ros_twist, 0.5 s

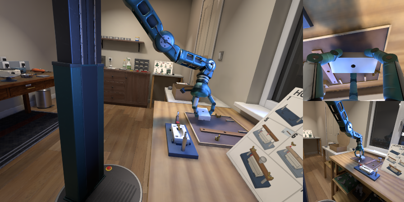R 500 167 59, 15 6 -99, 38 92 11, 68, tips 0 -40 152, 34 20 152, -42 24 153. Base. Camera 463 -604 309, -28 92 -29, 94 32 9

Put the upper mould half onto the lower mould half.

twist: {linear: {x: 0.097, y: -0.056, z: 0.046}, angular: {x: 0.24, y: -0.32, z: -0.90}}
gripper: {position: 0.054}
thumb: {thumb_x: 0.000, thumb_y: -0.005, thumb_z: 0.001}
index: {index_x: 0.006, index_y: 0.002, index_z: 0.000}
middle: {middle_x: -0.008, middle_y: 0.004, middle_z: 0.000}
cmd_vel: {linear: {x: 0.000, y: 0.000}, angular: {z: 0.000}}
